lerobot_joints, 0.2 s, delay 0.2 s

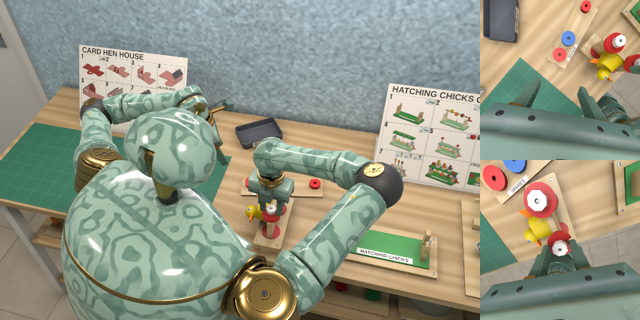R joints 111 10 -109 108 120 -84 102, 393 6 920, 0 0 -100, 29 -96 0, 38. L joints 70 61 -56 131 -138 108 -7, 433 224 972, 25 -18 -95, -59 -81 0, 72. Torso joints 290. Base. Camera -206 -477 1913, 50 49 -72, 66 -75 -5
{"right_j1.pos": 110.8, "right_j2.pos": 10.0, "right_j3.pos": -109.0, "right_j4.pos": 107.7, "right_j5.pos": 120.0, "right_j6.pos": -83.5, "right_j7.pos": 102.0, "right_grip.pos": 35, "left_j1.pos": 70.5, "left_j2.pos": 61.1, "left_j3.pos": -56.2, "left_j4.pos": 131.0, "left_j5.pos": -138.4, "left_j6.pos": 108.0, "left_j7.pos": -6.6, "left_grip.pos": 65, "t1.pos": 289.6, "forward.pos": 0.0, "left.pos": 0.0, "turn_left.pos": 0.0}

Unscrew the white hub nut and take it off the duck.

{"right_j1.pos": 110.9, "right_j2.pos": 10.0, "right_j3.pos": -109.1, "right_j4.pos": 107.7, "right_j5.pos": 120.0, "right_j6.pos": -83.6, "right_j7.pos": 102.3, "right_grip.pos": 0, "left_j1.pos": 70.5, "left_j2.pos": 61.1, "left_j3.pos": -56.2, "left_j4.pos": 131.0, "left_j5.pos": -138.4, "left_j6.pos": 108.0, "left_j7.pos": -6.6, "left_grip.pos": 65, "t1.pos": 289.6, "forward.pos": -0.1, "left.pos": -0.2, "turn_left.pos": 0.0}
